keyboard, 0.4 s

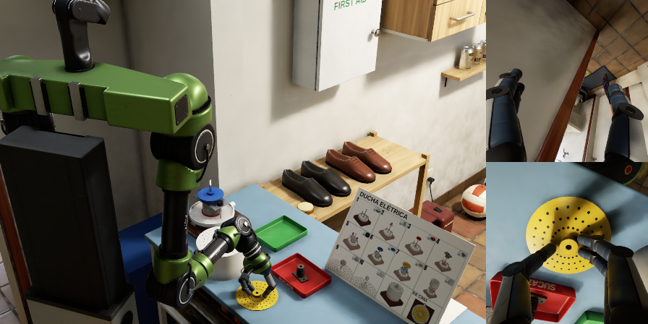R 23 1249 1376, 0 100 0, -90 0 44, 32, tips 0 -25 145, 12 24 146, -12 24 146. L -855 1017 1924, -21 88 43, -37 33 -87, 126, tips 0 75 145, 12 -74 147, -12 -74 147. Base. Camera 2129, -1 49 87, 100 2 0

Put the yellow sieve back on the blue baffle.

R> x13 thumb 0 6 0 index 0 -5 0 middle 0 -6 0
